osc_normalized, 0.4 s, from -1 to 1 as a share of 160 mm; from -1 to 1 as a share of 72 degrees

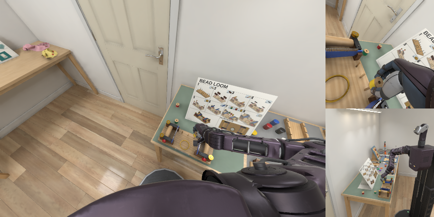R 333 -241 93, 0 0 -100, 100 -4 0, 18, tips 13 23 105, 20 53 105, 5 54 106, -9 36 47, -18 35 42. Base. Head -8 55. Camera 120 -13 698, 57 -8 -82, -14 -99 0

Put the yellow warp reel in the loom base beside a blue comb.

[-0.010, -0.005, -0.015, -0.003, 0.001, -0.004, 0.91, 0.000, 0.000, 0.000, 0.000, 0.000, 0.000, 0.000, 0.000, 0.000, 0.000, 0.000, 0.000, 0.000, 0.000, 0.000, 0.000, 0.000, 0.000, 0.000, 0.000]
